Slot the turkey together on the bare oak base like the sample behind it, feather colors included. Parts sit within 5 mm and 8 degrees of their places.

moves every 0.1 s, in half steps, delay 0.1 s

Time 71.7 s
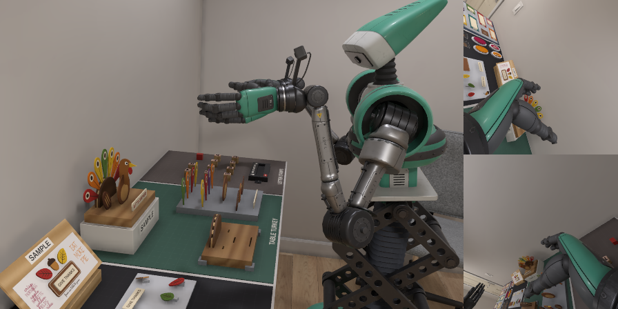C517 R526558651467501406406505533096t515488623i521606624m504606625r487607622l472604602e622621675 L497540506418500558556479580096t515512623i521394624m504394625r487393622l472396602e579616493

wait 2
Li501500500r500511501l500502501
Li502500500m501500500r500542494l502524507
Li502500500m502500500r502563467l506554496
Lr503550448l507561468
Lr502523457l505538455
Ll501511465
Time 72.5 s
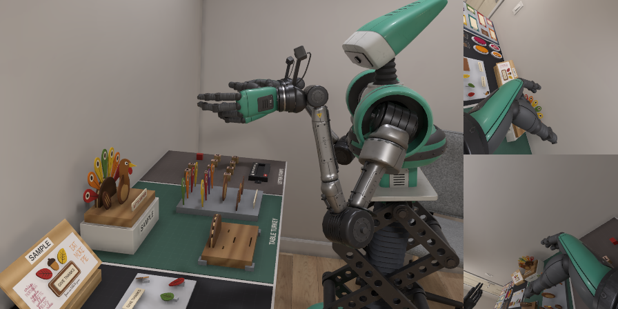C517 R526558651467501406406505533096t515488623i521606624m504606625r487607622l472604602e622621675 L497541506418500558556479580096t515512623i523394624m506394625r490460580l478459586e579616493

Ll500500486
Li500502501r500499495l500499494
Lt500494501i500509501m500506500
L501504502t500489501i500514501m500512500
L501504504t500489501i501512500m500512500
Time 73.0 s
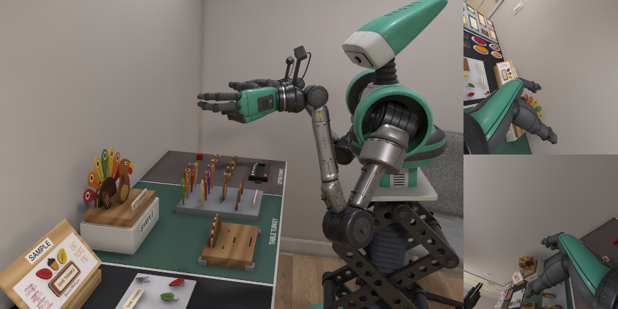C517 R526558651467501406406505533096t515488623i521606624m504606625r487607622l472604602e622621675 L497541506418500558556479580095t515509624i523401626m506397625r490460567l478461560e579616493

Lt500488500i501510500m500512500
Lt500487500i500511500m500512500
Lt500488500i500511500m500512500
Lt500487500i500511500m500512500
Lt500489500i500512500m500512500
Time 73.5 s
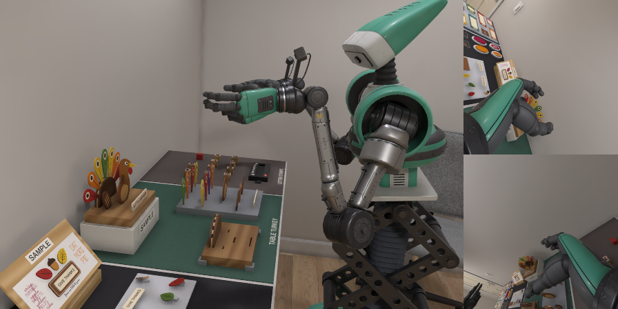C517 R526558651467501406406505533096t515488623i521606624m504606625r487607622l472604602e622621675 L497541507418500558556479580056t515489624i524420626m506417625r490460566l478461560e580616493

Lt500490500i500513500m500512500
Lt500491500i500513500m500512500
R502494499e504494505 L502496499t500491500i500506500m500512500
R502484499e516476518 L504484499t500490500i500505500m500505500e492492521
R504468499501500502500e524454526 L504468499t500498499i500503499m500502499e486480536
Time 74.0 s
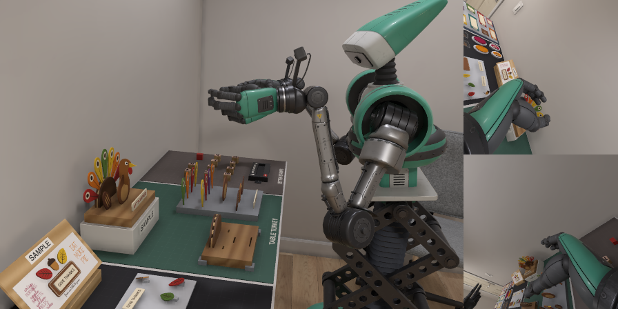C517 R526557651467501406406505533096t515488623i521606624m504606625r487607622l472604602e623619677 L497541507418500558556479580023t515474624i524436626m506436626r490460566l478461560e579615495

R504456501e524440526 L502456501501500502500t501486496i499510497m500508497r500500498l501500498e486466538
R504448501e521434527 L502448501t500497500i500501500m501502500r501500500l501500500e483456534
R502450499e515436523 L502450499t501493498i499503499m500503499r500500499l500500499e486454529
R498458501e514444512 L500456500t502483494i499507497m500507497r500500497l500499498e495456525
R498464501e515448508 L498462501t500503501i500497501m500498501r500500501l500500501e501460523
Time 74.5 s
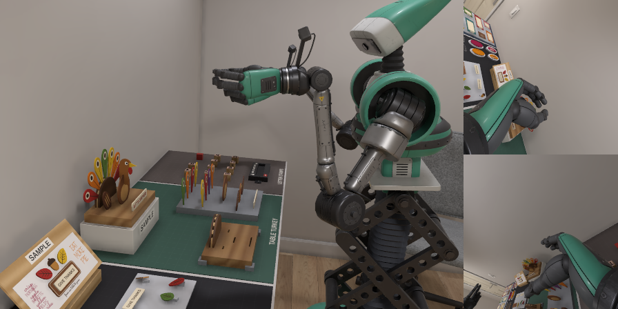C517 R527544651467501406406504533096t515488623i521606624m504606625r487607622l472604602e628602684 L498528507418499558557480580007t516464622i523442624m506441624r490460565l479461559e575604503

R500464500e513448509 L500462500t500499500i500500501m500501500r500500501l501500500e502460522
R500460500e511448509 L500460500t499511504i501494502m500494503r500500502l500500501e501458523
R500460500e511446509 L500460500t499506502m500497501e499458523
R498464501e513446509 L498464499l500500501e499458525
R498464501e513446509 L498466501499500498500e500458527
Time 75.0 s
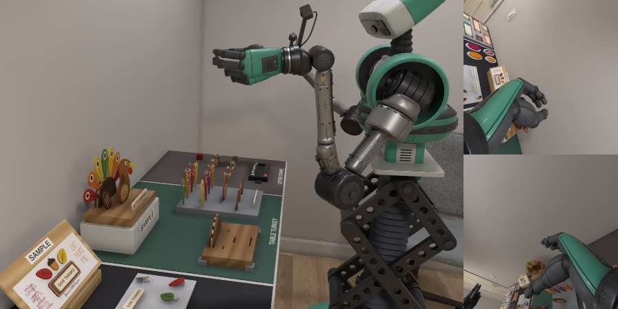C517 R527534651467501406406504533096t515488623i521606624m504606625r487607622l472604602e631588686 L498517506418499558557480580012t515466624i524440625m506439625r490460566l479461559e575593510

R498466501e515446508 L498466501e503460530
R498476501e517452508 L498476501e506468534
R500492500499500498500e513470509 Le503484530
hold
L498500501
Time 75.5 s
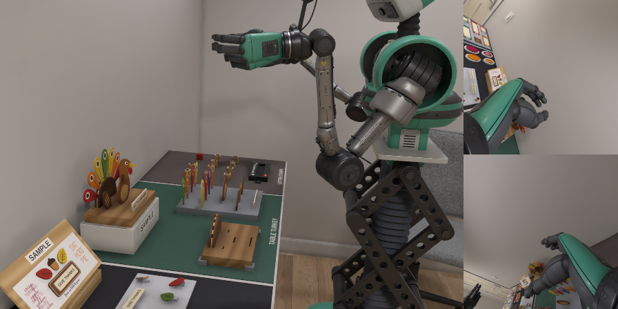C517 R526528651467501406406505533096t515488623i521606624m504606625r487607622l472604602e635578688 L498511507418500558556479580014t515467624i524439625m506439625r490460566l479461560e575586517

hold
hold
L502498499
B505498498
B513495494
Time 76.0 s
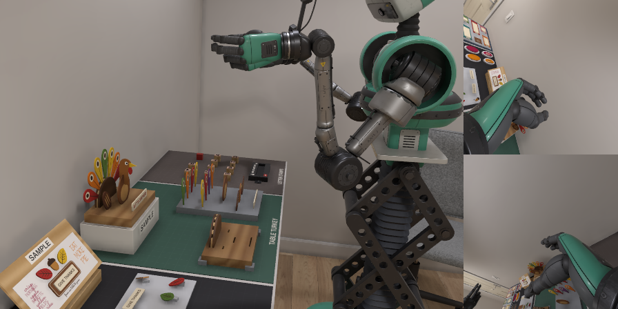C517 R526528651467501406406505533096t515488623i521606624m504606625r487607622l472604602e634578688 L497511507418500558556479580014t515467624i524439625m506439625r490460566l479461560e575586517

B520492491
B519492492
B511495495
hold
hold
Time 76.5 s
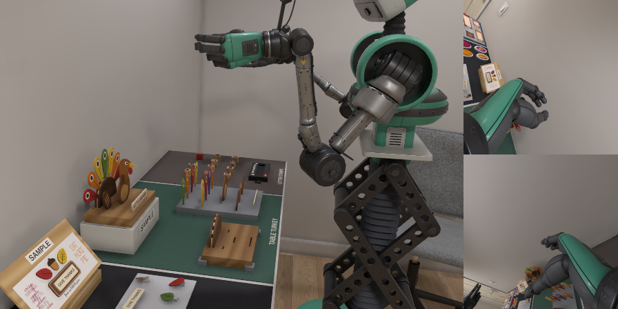C517 R519529660464500407407506536096t515488623i521606624m504606625r487607622l472604602e630578693 L486512516420501560558479579014t515467624i524439625m506439625r490460566l479461560e566586523

hold
hold
hold
hold
hold
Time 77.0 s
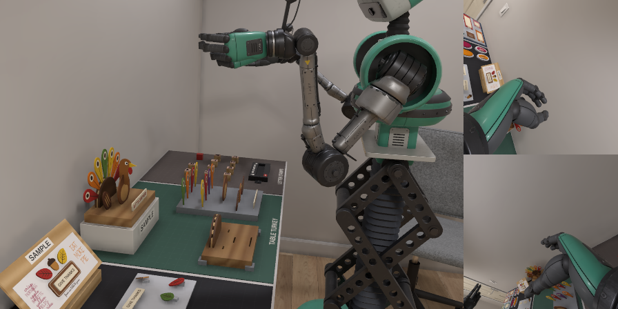C517 R521528658464501407407505536096t515488623i521606624m504606625r487607622l472604602e630578693 L489511514420500559558479579014t515467624i524439625m506439625r490460566l479461560e567586522

hold
hold
hold
L497502505
L496506514499504498500
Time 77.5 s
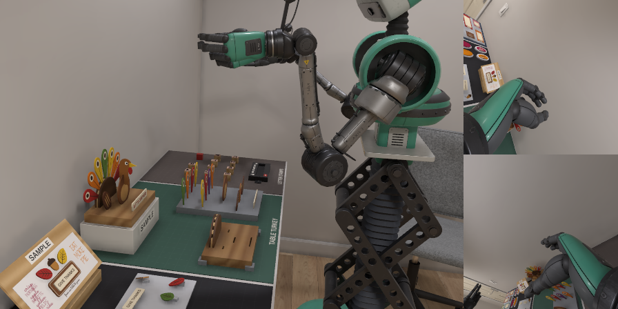C517 R521528658464501407407505536096t515488623i521606624m504606625r487607622l472604602e630578693 L489511514420500559558480579014t515467624i524439625m506439625r490460566l479461560e567586523

L495512526499508496500e508506493
L497518540497512497500e517510487
L498528555496518495500e523512485
L497540574497524490500e526514484
L498554592496530487500e532516480
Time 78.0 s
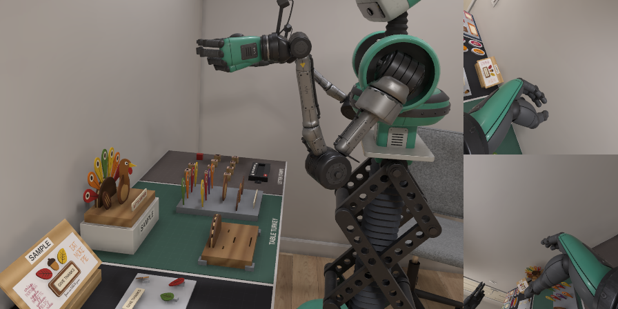C517 R521528658464501407407505536096t515488623i521606624m504606625r487607622l472604602e630578693 L488517525427504568566479572014t515467624i524439625m506439625r490460566l479461560e571589520

L505568609495536485500e537516477
L514576623490542482500e534512473
L521574634481550485500e519504473
L523564635469558493500
L523548627457562502500
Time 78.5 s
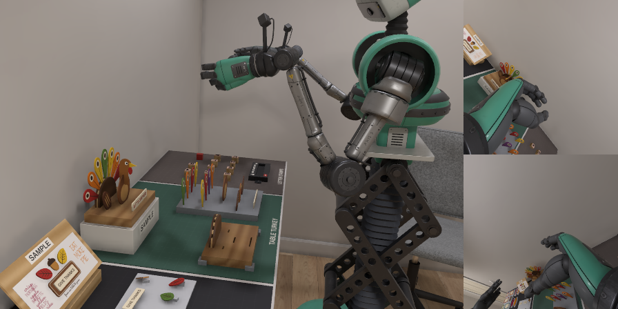C517 R521528658464501407407505536096t515488623i521606624m504606625r487607622l472604602e630578693 L492536559459521589586475545014t515467624i524439625m506439625r490460566l479461560e577591514

L518530611448562515500e452470487
L517522593444562523500e446464493
L517520578443562527500e443458492
L516522568445564531500e443452490
L516528556443568532500
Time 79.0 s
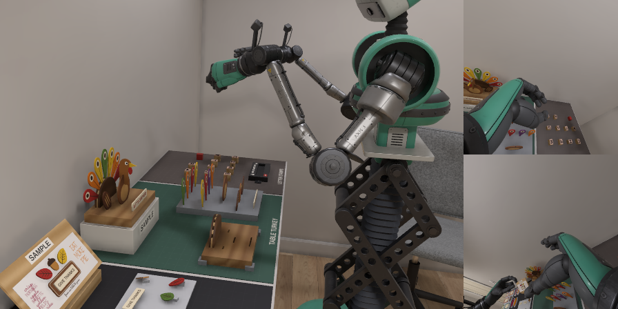C517 R521528658464501407407505536096t515488623i521606624m504606625r487607622l472604602e630578693 L499546585502562579600502496014t515467624i524439625m506439625r490460566l479461560e564581511

L517534545443570532500
L522542537445572531500e455448495
L526550532448576530500e461450495
L532558524452582527500e466456500
L537564518455586524500e471460502
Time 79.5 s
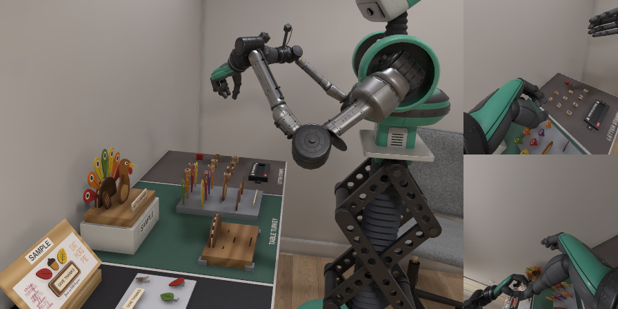C517 R521528658464501407407505536096t515488623i521606624m504606625r487607622l472604602e630578693 L506559595517594530571509430014t515467624i524439625m506439625r490460566l479461560e552568510

L536566510460586520500e475464505
L534564502467588514500e476464505
L531564493470588511500e478464504
L525558484476586509500e480464504
L518554478481584506500e482466503
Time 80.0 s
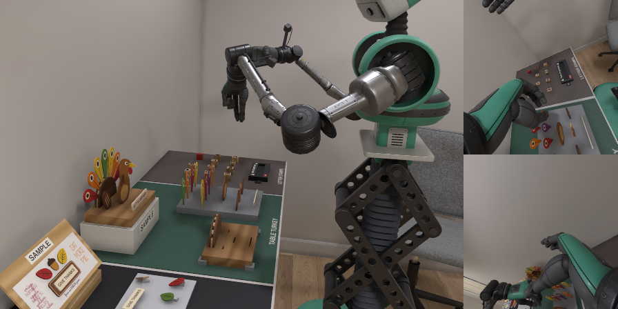C517 R521528658464501407407505536096t515488623i521606624m504606625r487607622l472604602e630578693 L515577595506599485497485401014t515467624i524439625m506439625r490460566l479461560e546558511

L513550473485582500500e484466503
L509546468489580497500e484464503
L504542463494576493500e486464502
L501538462497570490500e488468501
L497532461501564489500e490468501
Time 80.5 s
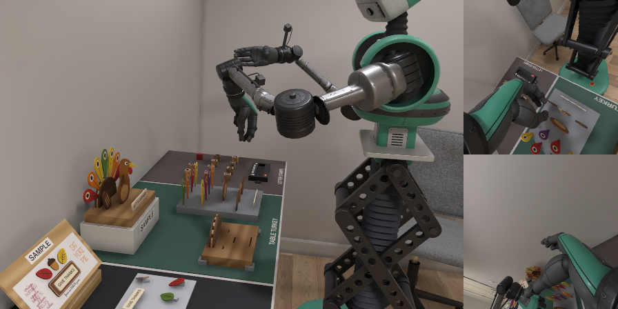C517 R521528658464501407407505536096t515488623i521606624m504606625r487607622l472604602e630578693 L517590586491597476431477431014t515467624i524439625m506439625r490460566l479461560e542549511

L494528460504558486500e491466498
L494522458506554486500e493470498
L492520459508548485500e494472500
L491516461510544485500e494472500
L491510461512538484500e495474497
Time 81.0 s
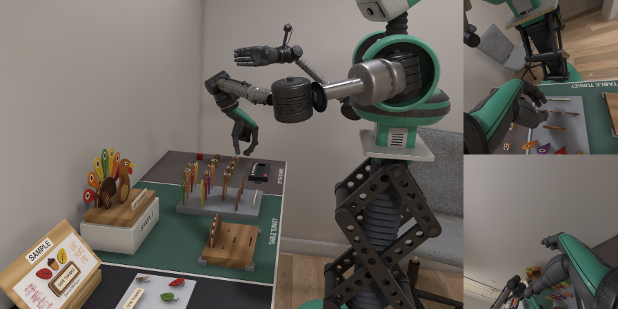C517 R521528658464501407407505536096t515488623i521606624m504606625r487607622l472604602e630578693 L516598575493599486404489474014t515467624i524439625m506439625r490460566l479461560e540541511

L491508463512534486500e497478497
L490504467513530488500e498478499
L491504471513526488500e499480498
L492504473513520488500e499482498
L493500475512518490500e499484498
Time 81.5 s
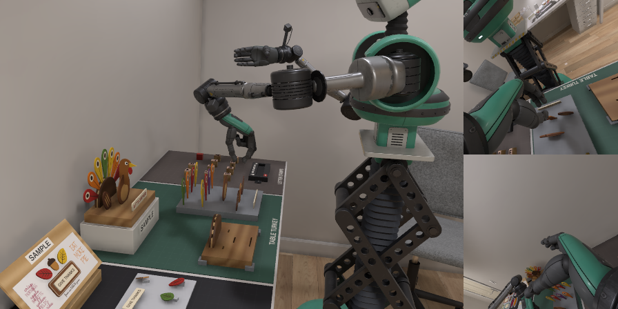C517 R521528658464501407407505536096t515488623i521606624m504606625r487607622l472604602e630578693 L514600567502600497400502500014t515467624i524439625m506439625r490460566l479461560e540536510

R500500500 L494498479510514493500e501486496
L495498483508512493500e498488501
L496498487507508496500e499492498
L497498490506506498500e499494498
hold
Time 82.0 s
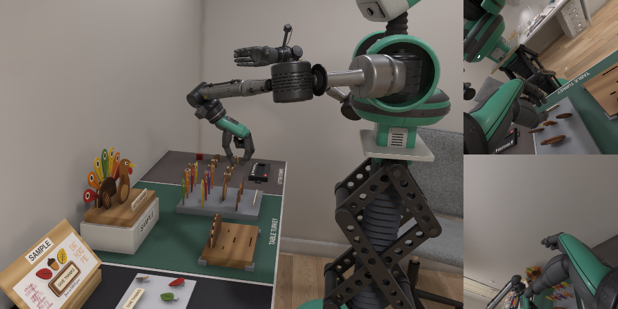C517 R521528658464501407407505536096t515488623i521606624m504606625r487607622l472604602e630578692 L512599562510599507401509513014t515467624i524439625m506439625r490460566l479461560e540532509

L499500498501502498500
hold
L500500500500500500500
hold
hold
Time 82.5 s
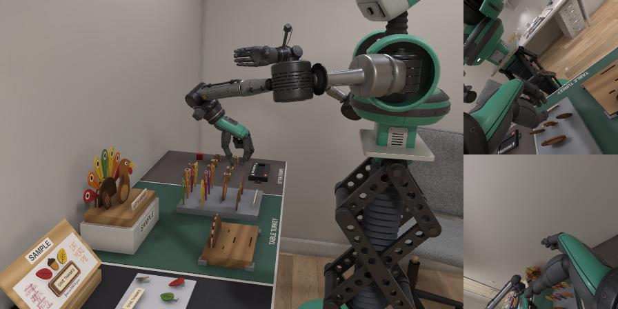C517 R521528658464501407407505536096t515488623i521606624m504606625r487607622l472604602e630578692 L512600562511599508402510515014t515467624i524439625m506439625r490460566l479461560e540532510

L502514501
L506536505
L507562508498502501500
L507584510498504501500e496534528
L507588508e496536530
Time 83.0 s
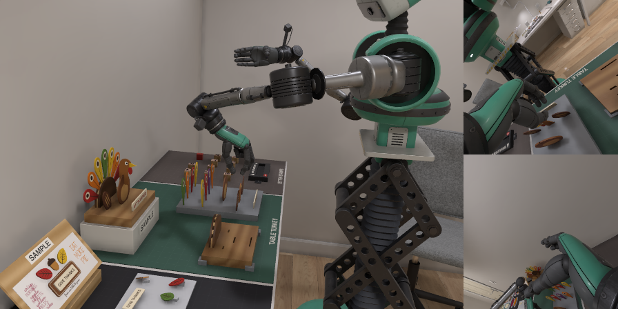C517 R521528658464501407407505536096t515488623i521606624m504606625r487607622l472604602e630578692 L514612563511599507402510516014t515467624i524439625m506439625r490460566l479461560e539538513

L504580507500502500500
L503562503
L502544499
L499522498
hold
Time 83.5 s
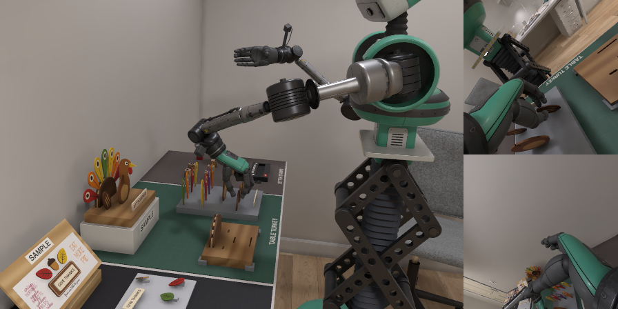C517 R521528658464501407407505536096t515488623i521606624m504606625r487607622l472604602e630578693 L514627564512599507402510517014t515467624i524439625m506439625r490460566l479461560e539546519

L500500500
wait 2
Lt500496500i500504500m500503500
Lt500495500i500505500m500505500
Li500505500
Lt500496500i500505500m500505500
Lt500496500i500505500m500505500
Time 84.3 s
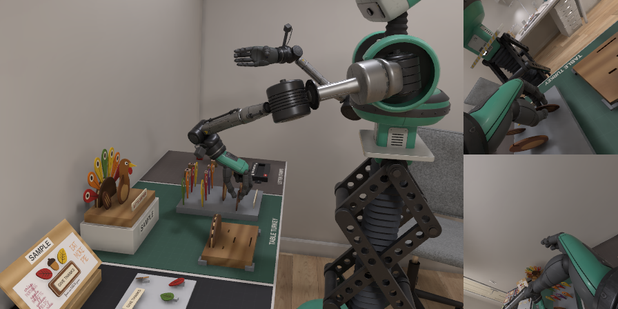C517 R521528658464501407407505536096t515488623i521606624m504606625r487607622l472604602e630578693 L514627564511599507402510517004t515463624i524444625m506443625r490460566l479461560e539546519

Lt500496500i500505500m500505500
Lt500498499i499502499m500501499
Lt501489495i498505497m500504497r500500498l500500498
Lt502480492i497508496m499507496r500500497
Lt503478491i498510496m499509495l501500497
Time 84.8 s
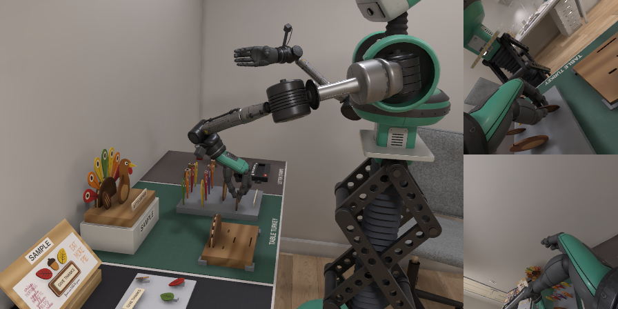C517 R521528658464501407407505536096t515488623i521606624m504606625r487607622l472604602e630578693 L514627564511599507402510517000t515461624i524447625m507447625r490460565l479461559e539546519

Li498510496r500500497
Lm499510495r500500497l501499497
Lr500500497
Lr500500497l500500498
Li497511495r500500497l500500498
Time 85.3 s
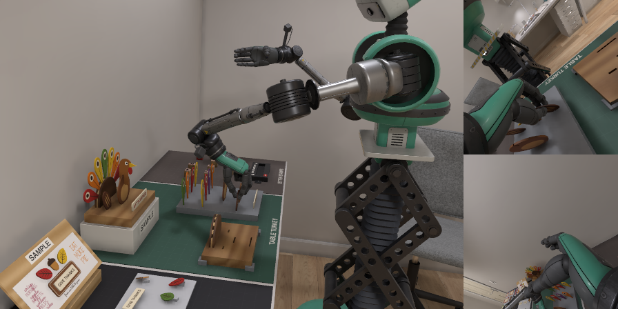C517 R521528658464501407407505536096t515488623i521606624m504606625r487607622l472604602e630578693 L514627564511599507402510517000t515459624i524447625m505447625r490460560l479460555e539546519

hold
Lm500509495r500499498l500499498
hold
L500494500
L501482502t502480491i497510496r499499499l500499499
L499468498500496500500
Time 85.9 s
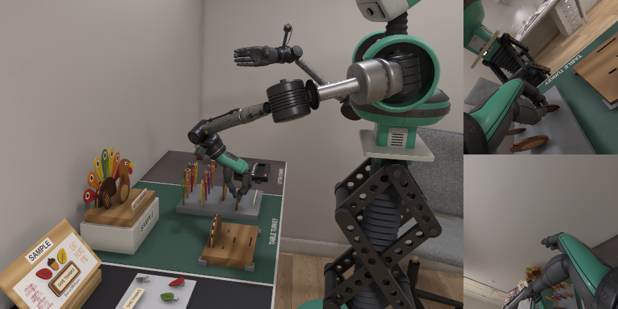C517 R521528658464501407407505536096t515488623i521606624m504606625r487607622l472604602e630578693 L514627564511599507402510517000t515460624i524447625m506447625r491459557l479459552e539546519

L497462484500482500500
L497464468500464500500i498511495r500499499e511476440
L494472452500450500500e520478425
L492480444502442501500e526484419
L494488443502438499500
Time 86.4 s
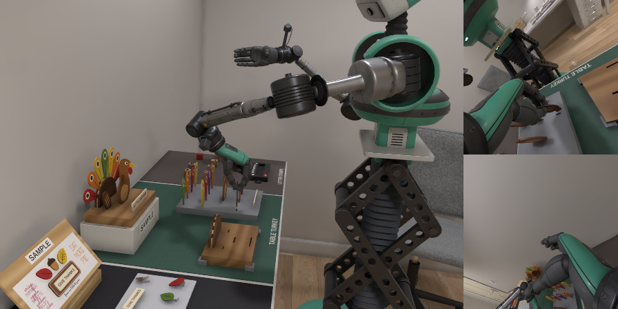C517 R521528658464501407407505535096t515488623i521606624m504606625r487607622l472604602e630578693 L513618557508599509401509487000t515460623i524447625m506447625r490458556l478458551e543540502

L495490447502436499500
L494492452500436500500
L494494452500436500500
L493496454501436502500
L495496456501436502500e555484438
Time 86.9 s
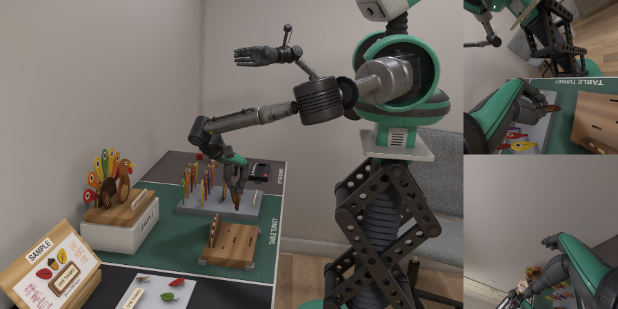C517 R521528658464501407407505535096t515488623i521606624m504606625r487607622l472604602e630578692 L511616543502599512426509434000t515460623i524447625m506447625r490458556l478458551e556538482

L496494457502436499500e556482444
L494496458502436499500e558486449
L494498458501436502500
L494496460501436502500
L496496459500436500500
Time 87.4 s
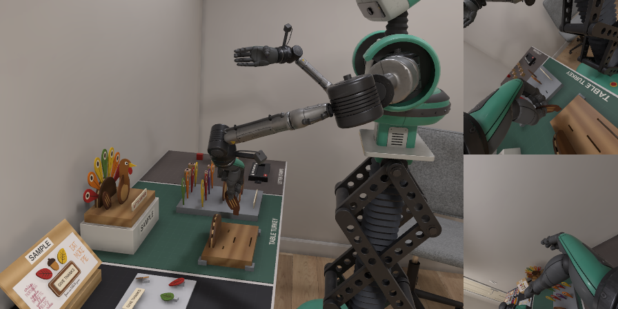C517 R521528658465501407407505535096t515488623i521606624m504606625r487607622l472604602e630578692 L509615532494599511477509403000t515460623i524447625m506447625r490458556l478458551e572534469

L496496457500436500500
L494496458501436502500
L494496460501436502500
L494498458500436500500
L494498458500436500500
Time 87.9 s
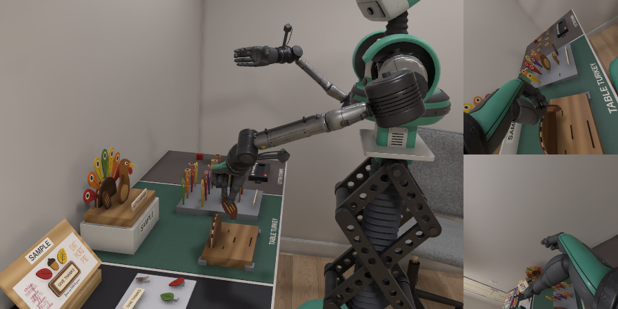C517 R521528658465501407407505535096t515488623i521606624m504606625r487607622l472604602e630578692 L507614520489599506537510407000t515460623i524447625m506447625r490458556l478458551e588530462

L494498458500438500500
L494496458500440500500
L493498456500442500500e529496493
Re496504501 L491500457500444500500e525500495
L493504454500444500500
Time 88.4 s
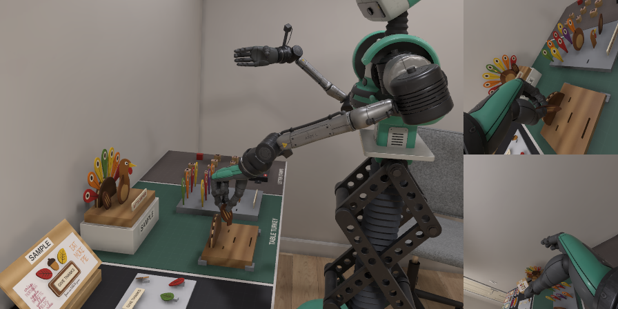C517 R521528658464501407407505535096t515488623i521606624m504606625r487607622l472604602e630579693 L505614509488599499580509441000t515460623i524447625m506447625r490458556l478458551e596529459

L490504451501446502500
L491514457501454502500
L492518465498462501500
L496520478498474501500
L497520490500486500500
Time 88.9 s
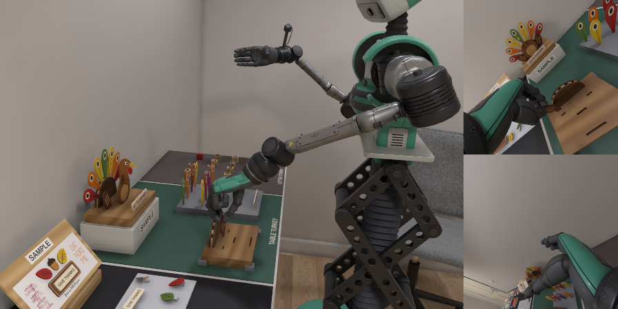C517 R521528658464501407407505536096t515488623i521606624m504606625r487607622l472604602e630579693 L503617498489599494597509479000t515460623i524447625m506447625r490458556l478458551e596529459

L499514498500494500500
hold
hold
Lt503480492r500502501
hold
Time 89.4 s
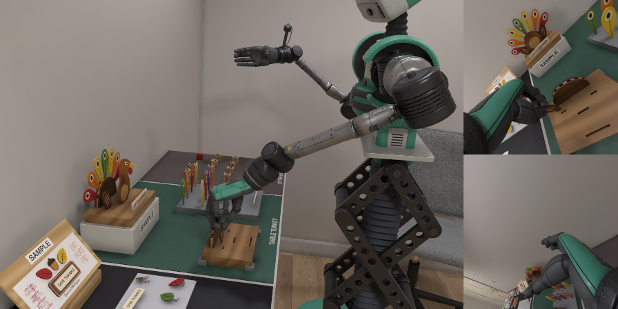C517 R521528658464501407407505536096t515488623i521606624m504606625r487607622l472604602e630579693 L503620497490599493598509483000t515460624i524447625m506447625r490459557l478458551e595530460

Lr500502501
Li497510496r500502501
Lr500502501
Lr500502501
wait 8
L500502500
L502504499502500499500
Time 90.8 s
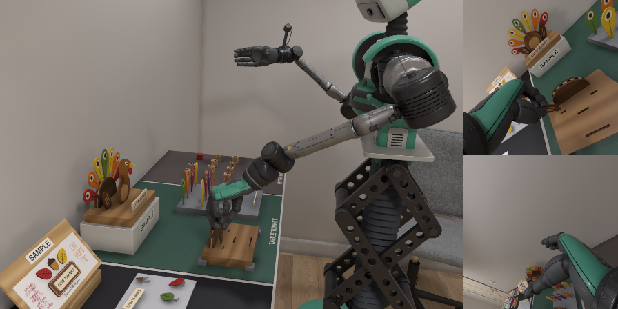C517 R521528658464501407407505536096t515488623i521606624m504606625r487607622l472604602e630579693 L503620497489599493598509483000t515459624i523447625m506447625r490462558l478458551e595530460

L504506501
L507508502502498499500
L507508502502500499500
L505506503502500499500
L502506501502500499500
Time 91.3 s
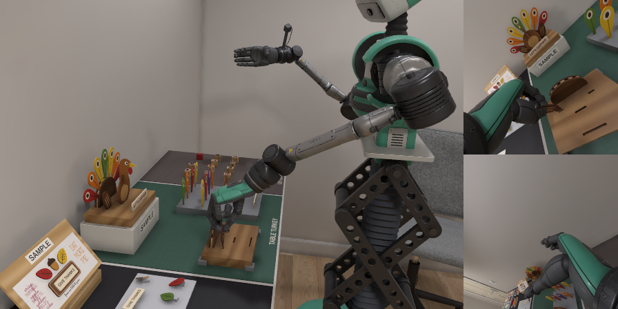C517 R521528658464501407407505536096t515488623i521606624m504606625r487607622l472604602e630579693 L504622497490599495598509484000t515459624i523447625m506447625r490462558l478458551e595530460

L501506502
L499506498
L499504498
L498504499
L498504499
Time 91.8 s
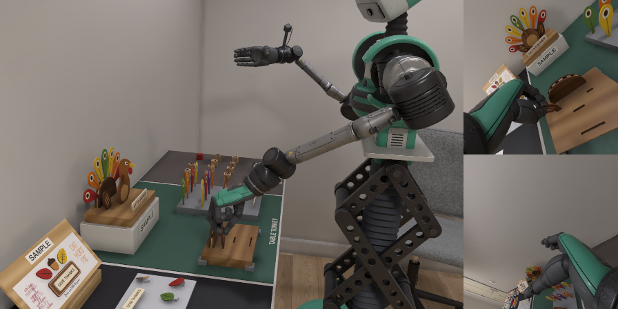C517 R521528658464501407407505536096t515488623i521606624m504606625r487607622l472604602e630579693 L504623497490599496598509484000t515459624i523447625m506447625r490462558l478458551e594530460

L498504499
L500504500
L500506500
L500510500
L502512499
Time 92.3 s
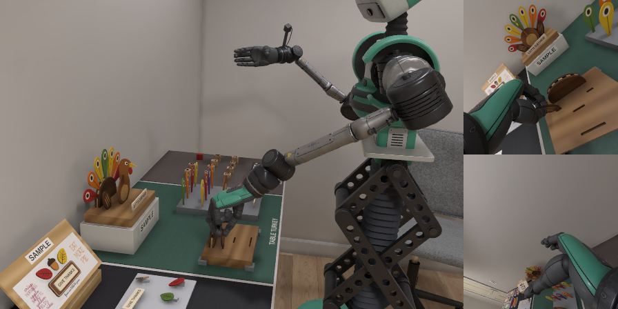C517 R521528658464501407407505536096t515488623i521606624m504606625r487607622l472604602e630579693 L503624497490599496598509484000t515459624i523447625m506447625r490462558l478458551e593531460

L502512501
L501512502
L500512500
L500508500
hold
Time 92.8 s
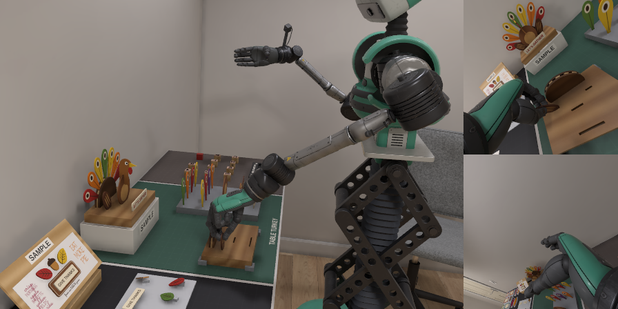C517 R521528658464501407407505536096t515488623i521606624m504606625r487607622l472604602e630578693 L504627497490599496598509484000t515459624i523447625m506447625r490462558l478458551e592531460

L500500500
hold
hold
hold
hold
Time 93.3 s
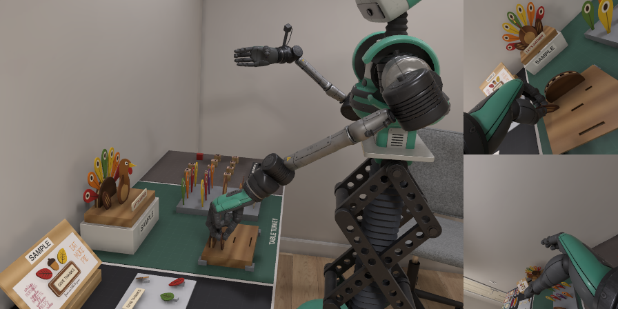C517 R521528658464501407407505536096t515488623i521606624m504606625r487607622l472604602e630579693 L504627498490599496598509484000t515459624i523447625m506447625r490462558l478458551e592531460

hold
Lt502489496i499506498m500505497
Lt500499500i500501500m500501500
Lt500501500i500499500m500499500
Lt500501500i500499500m500499500
Lt500502500i500498500m500498500
Lt500502500i500497500m500497500
Lt500506500i500494500m500495500r500500502l500501502
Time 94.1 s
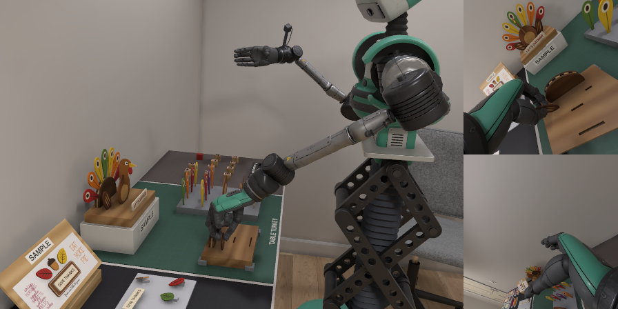C517 R521528658464501407407505536096t515488623i521606624m504606625r487607622l472604602e630579693 L504627498490599496598509484002t514462624i523445626m506445625r490462558l478458551e592531460

Lm500495500r500499505l500501503
Lr500499504l501503504
Ll501501505
Lt501500500r500500502
Lr500500502l500500503
